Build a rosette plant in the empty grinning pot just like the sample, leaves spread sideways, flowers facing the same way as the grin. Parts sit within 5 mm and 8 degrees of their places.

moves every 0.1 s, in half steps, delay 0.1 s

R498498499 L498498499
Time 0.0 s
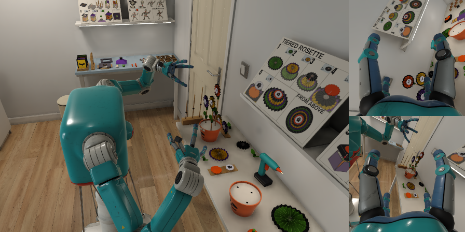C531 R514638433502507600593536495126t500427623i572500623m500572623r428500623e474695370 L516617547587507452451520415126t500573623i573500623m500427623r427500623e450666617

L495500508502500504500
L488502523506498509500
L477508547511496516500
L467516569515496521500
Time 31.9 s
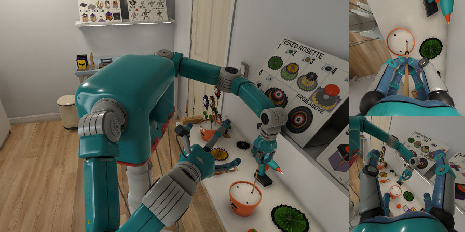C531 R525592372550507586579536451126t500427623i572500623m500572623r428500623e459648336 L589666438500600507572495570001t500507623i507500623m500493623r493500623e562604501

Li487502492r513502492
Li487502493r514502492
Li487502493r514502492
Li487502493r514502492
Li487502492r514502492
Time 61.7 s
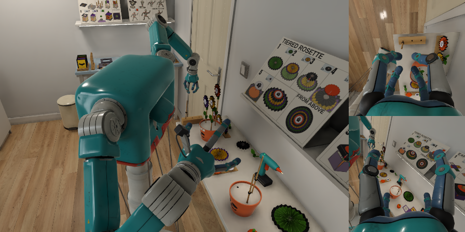C531 R525592372550507586579536451126t500427623i572500623m500572623r428500623e459648336 L527674611496599513552491585031t500523624i522500623m500478624r478500623e480567603

L477538507501496498500
L487518501
L496504502500498500500
hold
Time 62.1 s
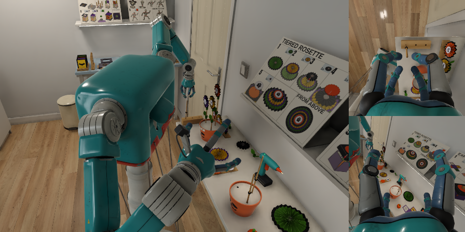C531 R525592372550507586579536451126t500427623i572500623m500572623r428500623e459648336 L524680612497599513551490586031t500523624i522500623m500478624r478500623e483568603

hold
hold
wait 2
L498500499502506501500t500496499i496500499m500504499r503500499
L501502498502514501500t500493497i491500497m500510496r508500497
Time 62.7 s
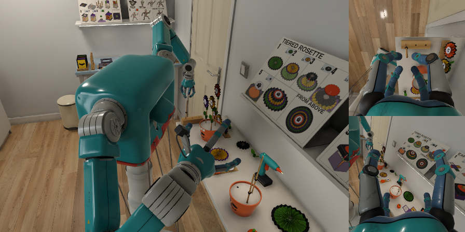C531 R525592372550507586579536451126t500427623i572500623m500572623r428500623e459648336 L524680613496599513551490586031t500522624i522500623m500478624r478500623e483568603

L501506498499522502500t500497499i497500499m500504499r503500499
L500508500499528502500t500501501i501500501m500499501r500500501
L497508501501532503500
L500508500501534503500m500497501
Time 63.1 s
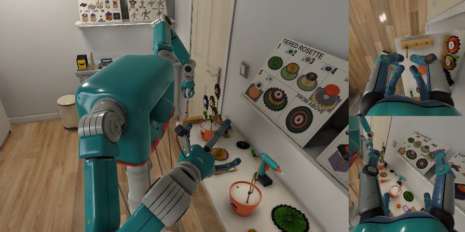C531 R525592372550507586579536451126t500427623i572500623m500572623r428500623e459648336 L524681612497599514563491577022t500518622i518500622m500483622r482500622e485568604

L500508500501532503500
L500510500502532501500e519498500
L500510500502532501500
L498510499499528502500
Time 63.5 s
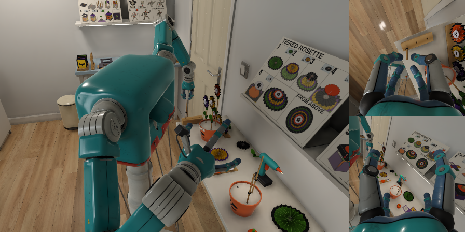C531 R525592372550507586579536451126t500427623i572500623m500572623r428500623e459648336 L524684612499599515580492560026t500520624i520500623m500480623r480500623e488568604

L498524499499516502500
L498540499
L500550500
L499552502
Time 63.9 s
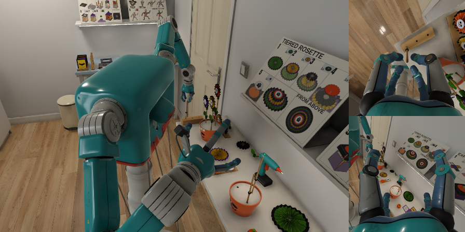C531 R525592372550507586579536451126t500427623i572500623m500572623r428500623e459648336 L524691612500599515587493549027t500520624i520500623m500480623r480500623e497572605

L499552502
L499550502
L497542501
L497532501e531528501
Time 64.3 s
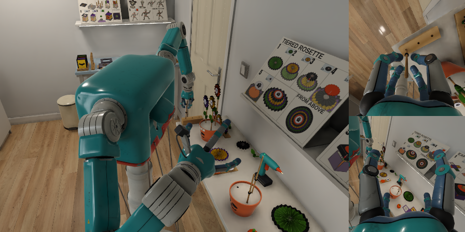C531 R525592372550507586579536451126t500427623i572500623m500572623r428500623e459648336 L523702612500599515587493549027t500520624i520500623m500480623r480500623e509579605

L498518499e513520501
hold
hold
hold
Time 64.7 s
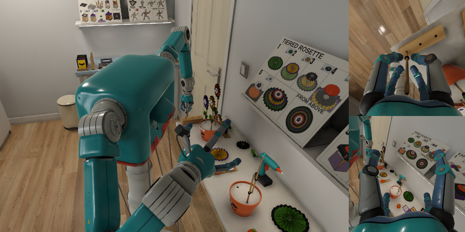C531 R525592372550507586579536451126t500427623i572500623m500572623r428500623e459648336 L523706612500599515587493549027t500520624i520500623m500480623r480500623e510581605

hold
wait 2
L499504502t500494500i495500500m500505500r505500500
L500512504
L500514504t500494500i494500500m500505500r505500500
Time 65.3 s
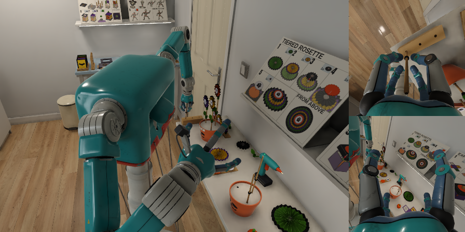C531 R525592372550507586579536451126t500427623i572500623m500572623r428500623e459648336 L523707612500599515587493549022t500517624i518500624m500482623r482500623e511583605

L499510502t500494500i494500500m500506500r506500500
L499504502t500494500i494500500m500506500r505500500
L499502502t500494500i494500500m500506500r506500500
Lt500494499i494500499m500506499r506500499
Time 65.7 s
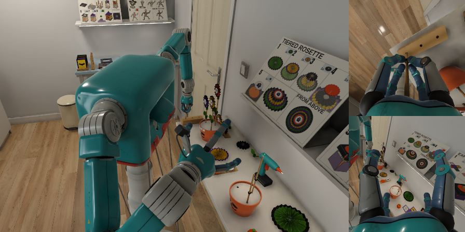C531 R525592372550507586579536451126t500427623i572500623m500572623r428500623e459648336 L523709613500599515587493549010t500511624i512500624m500487624r487500624e512584605

L500500500t500494499i494500499m500506499r506500499
L500500500t500499499i494500499m500501499r501500499
Lt500497498i496500498m500505498r504500498
Lt500493496i492500495m500510494r510500495
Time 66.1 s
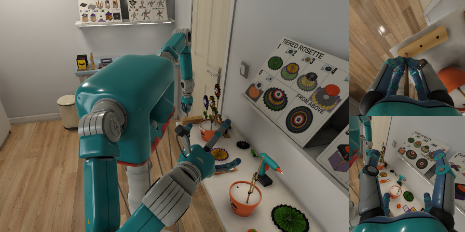C531 R525592372550507586579536451126t500427623i572500623m500572623r428500623e459648336 L523709613500599515587493549003t500507624i507500624m500491624r491500624e512584605

Lt500491495i490500493m500513493r513500493
Lt500493496i492500495m500510494r510500494
hold
hold
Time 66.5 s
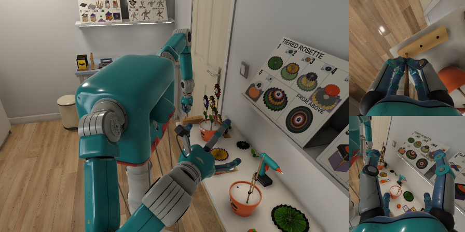C531 R525592372550507586579536451126t500427623i572500623m500572623r428500623e459648336 L523709613500599515587493549001t500506623i507500623m500492623r492500623e512585605

L500484500r509500495
L500468500
L500458500
L500456500
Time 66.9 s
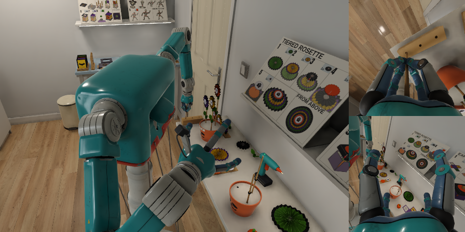C531 R525592372550507586579536451126t500427623i572500623m500572623r428500623e459648336 L523705613500599515587493549001t500506623i507500623m500491623r492500623e509580605

L500462500
L500472500
L500484500
hold
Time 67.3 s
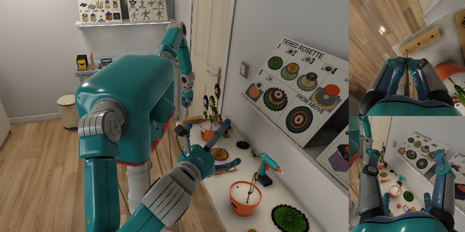C531 R525592372550507586579536451126t500427623i572500623m500572623r428500623e459648336 L524699613500599515587492549001t500506623i507500623m500491623r492500623e504575605

hold
hold
L496496476503504502500
L495494452508508505500
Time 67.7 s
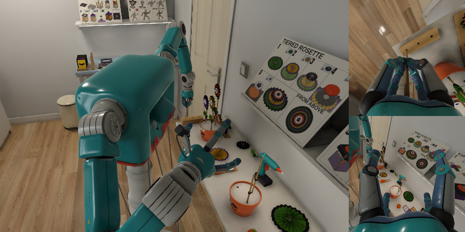C531 R525592372550507586579536451126t500427623i572500623m500572623r428500623e459648336 L524698613500599515587493549001t500506623i507500623m500491623r492500623e504575605

L498490425513510509500
L500488407515512510500
L504484398516512508500
L505482396516510508500
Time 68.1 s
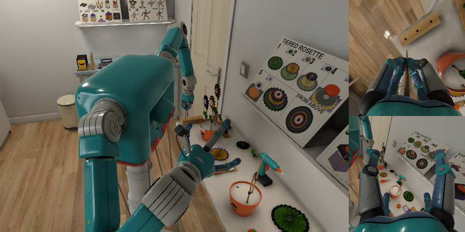C531 R525592372550507586579536451126t500427623i572500623m500572623r428500623e459648336 L523696595495597525591494541001t500506623i507500623m500491623r492500623e509579605

L509482394513508509500
L512480396513508509500
L516478397513510506500m499510495
L518478398511510505500m499510495
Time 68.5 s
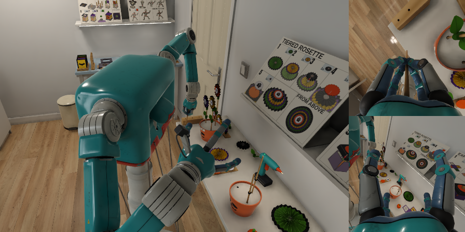C531 R525592372550507586579536451126t500427623i572500623m500572623r428500623e459648336 L525692573492593535594495534001t500506623i507500623m500491623r492500623e524589601

L521476397509508504500m499510495e597554441
L525476397509508504500m499510494
L529476400508508503500m499510494
L530474401506508502500m499510494
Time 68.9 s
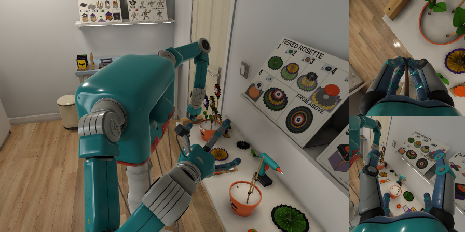C531 R525592372550507586579536451126t500427623i572500623m500572623r428500623e459648336 L529688554493590542596495527001t500506623i507500623m500491623r492500623e540598590

L530474401506510502500m499510495
L534474403504510500500m499510495e566516405
L537474402501510498500m498510495
L540474404501510498500m498511494
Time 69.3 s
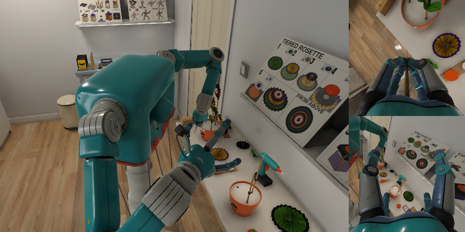C531 R525592372550507586579536451126t500427623i572500623m500572623r428500623e459648336 L536683533495588547598495520001t500506623i507500623m500491623r492500623e556604571

L540474407498510499500m498511494
L542474405497512498500m498511494
L543476407497514498500m498511494
L545478408495514497500i493500496m498511494
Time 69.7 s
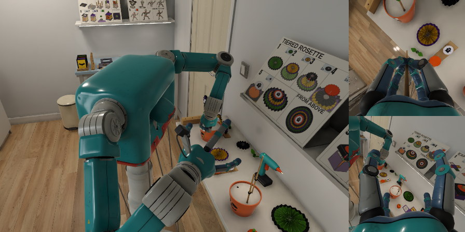C531 R525592372550507586579536451126t500427623i572500623m500572623r428500623e459648336 L547677509501589546599494511001t500506623i507500623m500491623r492500623e565604548

L547478409492516497500m498511494
L547480409491518496500m498511494
L547484409489520498500m498511494
L548486407487522499500m498511494
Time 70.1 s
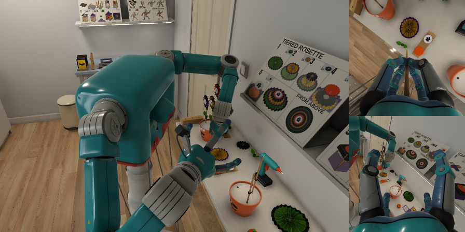C531 R525592372550507586579536451126t500427623i572500623m500572623r428500623e459648336 L557674489508591541600492499001t500506623i507500623m500491623r492500623e567603534

L548490407484524499500m498511494
L546496410484526499500t499493496i492500496m498511494r510500495
L542502413481528500500m498511494
L538508415480532501500t499492495i491500494m498513493r511500494
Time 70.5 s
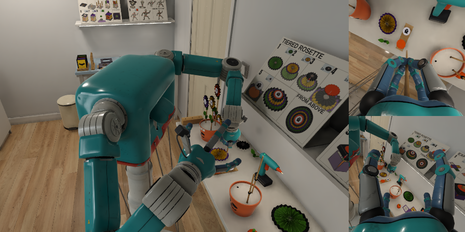C531 R525592372550507586579536451126t500427623i572500623m500572623r428500623e459648336 L567673469513595528598491482001t500506623i507500623m500491623r492500623e567603522

L531516422482532503500t499491495i489500493m498514492r513500493
L524522430482532503500t499491495m498514492
L514528440483530504500t499491495m498514492
L510532452488528504500t499491495m498514492
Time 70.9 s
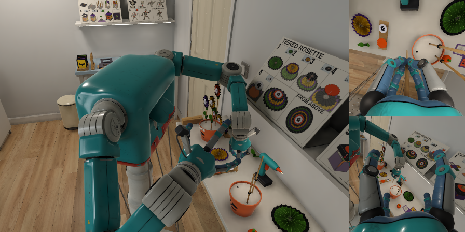C531 R525592372550507586579536451126t500427623i572500623m500572623r428500623e459648336 L574677452516598512592490461001t500506623i506500622m500492623r492500623e566607515

L505532466491522503500t499492496i491500495m498513493r511500494
L500528478493516503500t499493497i494500497m498511495r510500495
L499516490t499493496m498511494
Lt499493496m498511494
